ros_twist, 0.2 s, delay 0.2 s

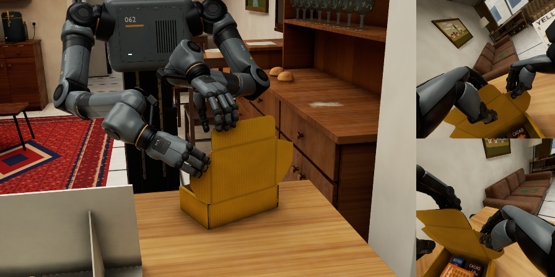R 659 36 193, -24 75 -62, 95 31 1, 0, tips 17 39 123, 24 53 124, 6 52 125, -13 52 121. L 611 79 268, 25 9 -96, -92 -29 -27, 60, tips 17 -9 124, 27 -85 124, 6 -85 125, -16 -86 121. Base. Camera 1692 -204 589, -93 23 -30, 25 97 -3

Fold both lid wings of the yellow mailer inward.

right_twist: {linear: {x: 0.000, y: 0.000, z: 0.000}, angular: {x: 0.00, y: 0.00, z: 0.00}}
right_gripper: {position: 0.000}
right_thumb: {thumb_x: 0.000, thumb_y: 0.000, thumb_z: 0.000}
right_index: {index_x: 0.004, index_y: 0.008, index_z: 0.002}
right_middle: {middle_x: 0.000, middle_y: 0.000, middle_z: 0.000}
right_ring: {ring_x: 0.000, ring_y: 0.000, ring_z: 0.000}
left_twist: {linear: {x: -0.092, y: -0.034, z: -0.066}, angular: {x: 0.00, y: 0.00, z: 0.00}}
left_gripper: {position: 0.060}
left_thumb: {thumb_x: 0.000, thumb_y: 0.000, thumb_z: 0.000}
left_index: {index_x: 0.000, index_y: 0.000, index_z: 0.000}
left_middle: {middle_x: 0.000, middle_y: 0.002, middle_z: -0.005}
left_ring: {ring_x: 0.000, ring_y: 0.000, ring_z: 0.000}
cmd_vel: {linear: {x: 0.000, y: 0.000}, angular: {z: 0.00}}
